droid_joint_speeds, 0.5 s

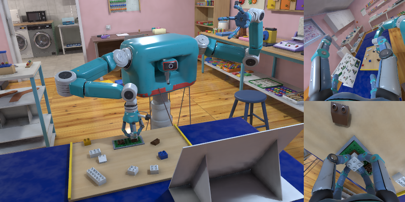R joints 32 81 -43 133 -105 83 -17, 314 -348 54, -1 0 -100, -26 -97 0, 27, tips 0 -20 122, 20 0 122, 0 20 122, -20 0 122. L joints 52 54 10 117 -63 67 -87, 390 187 518, 19 -98 -7, -96 -20 21, 126, tips 0 73 123, 73 0 123, 0 -73 123, -73 0 123. Torso joints 356. Base. Camera 1319 -800 658, -81 45 -37, 51 86 -6

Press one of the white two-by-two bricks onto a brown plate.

[-0.01, -0.02, -0.01, -0.03, 0.00, -0.01, 0.00, 0.91, 0.000, 0.000, 0.000, 0.000, -0.002, 0.000, 0.000, 0.000, 0.000, 0.000, -0.002, -0.001, 0.00, 0.00, 0.00, 0.00, 0.00, 0.00, 0.00, 0.00, 0.000, 0.000, 0.000, 0.000, 0.000, 0.000, 0.000, 0.000, 0.000, 0.000, 0.000, 0.000, 0.000, 0.000, 0.000, 0.000]
